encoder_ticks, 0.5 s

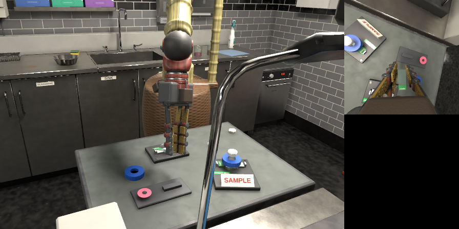R joints 4 9 44 71 1 36 -47, 729 -53 96, 33 -2 -94, 63 -74 24, 25. Torso joints 211. Base. Camera 1378 -98 486, -91 5 -41, 4 100 3
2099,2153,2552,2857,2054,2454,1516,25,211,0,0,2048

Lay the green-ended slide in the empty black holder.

2149,2059,2586,2963,2094,2414,2032,20,211,0,0,2048
